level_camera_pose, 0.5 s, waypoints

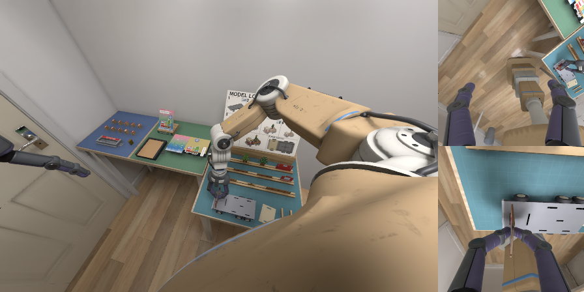R -5 641 271, -4 96 -27, 97 -2 -24, 0, tips 0 -6 145, 0 8 146. L -343 261 117, 0 100 0, 81 0 59, 126, tips 0 75 146, 0 -74 147. Base. Head -36 48. Camera 1567, 0 75 67, 100 0 0
R499660318496596473597498476000t500500500i500500500 L414565279500600500581500559126t500500500i500500500 B500500500 E500500

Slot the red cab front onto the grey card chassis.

R499661318496596474597498476000t500512494i500482491
